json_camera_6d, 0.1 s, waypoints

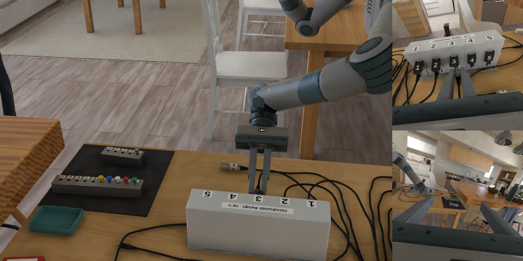R 152 -538 1681, -49 51 -71, -87 -34 36, 128. L 145 142 1115, -14 86 -49, -98 -6 17, 17. Camera 761, -3 -86 -50
{"right": {"position": [0.152, -0.538, 1.681], "rotation": [0.052, -0.791, -0.609, -0.869, -0.336, 0.363], "gripper": 0.128}, "left": {"position": [0.145, 0.142, 1.115], "rotation": [-0.119, -0.504, -0.855, -0.983, -0.061, 0.172], "gripper": 0.017}}

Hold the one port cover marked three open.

{"right": {"position": [0.151, -0.537, 1.681], "rotation": [0.052, -0.791, -0.609, -0.869, -0.336, 0.362], "gripper": 0.128}, "left": {"position": [0.143, 0.157, 1.113], "rotation": [-0.116, -0.510, -0.852, -0.984, -0.059, 0.169], "gripper": 0.000}}
